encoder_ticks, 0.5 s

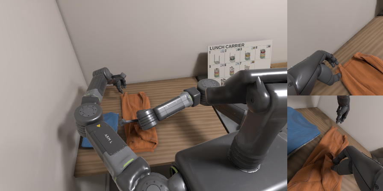R joints 89 -8 -93 94 45 -102 109, 434 141 52, 4 1 -100, 98 -18 3, 0, tips 14 39 125, 22 48 125, 7 48 126, -10 43 56, -22 42 51. L joints 98 26 -100 46 117 -48 -14, 712 172 88, -6 -18 -98, -88 47 -4, 28, tips 15 -26 124, 24 -68 125, 6 -68 125, -9 -40 66, -21 -39 60. Torso joints 222. Base. Camera -64 265 764, 69 -20 -69, -32 -95 -4
3056,1959,994,3114,2562,887,3286,0,14,39,125,22,48,125,7,48,126,-10,43,56,-22,42,51,3163,2344,906,2568,3383,1507,1886,28,15,-26,124,24,-68,125,6,-68,125,-9,-40,66,-21,-39,60,222,0,0,2048

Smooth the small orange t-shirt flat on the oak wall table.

3064,1924,1011,3063,2566,893,3268,0,18,64,115,20,37,120,5,37,120,-10,43,56,-22,42,51,3163,2344,906,2568,3383,1506,1886,27,15,-26,124,24,-68,125,6,-68,125,-10,-41,66,-21,-39,60,222,0,0,2048
